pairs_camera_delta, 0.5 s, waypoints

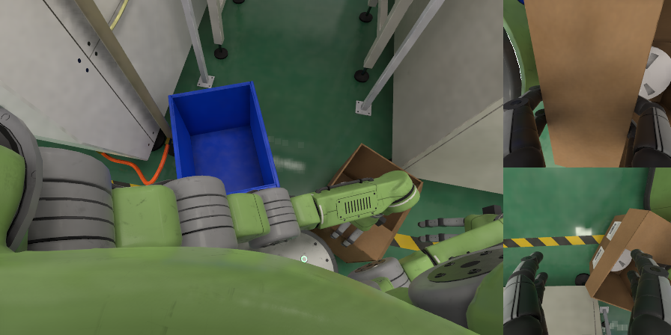R 508 176 664, 0 36 93, -98 -19 8, 126, tips 18 -74 147, 18 74 147, -18 74 147, -18 -74 147. L 292 176 808, -11 49 87, 61 -65 45, 80, tips 18 41 147, 18 -55 147, -18 -55 146, -18 38 146. Camera 1038, 0 -36 -93

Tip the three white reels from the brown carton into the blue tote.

R: rotation rx=+0.0 ry=+0.1 rz=+0.0 ring ring_x=+0 ring_y=+0 ring_z=+0 | L: position x=+0 y=+0 z=+0 grip=-29 thumb thumb_x=+0 thumb_y=-17 thumb_z=-3 index index_x=+0 index_y=+30 index_z=-2 middle middle_x=+0 middle_y=+32 middle_z=-2 ring ring_x=+0 ring_y=-27 ring_z=-6
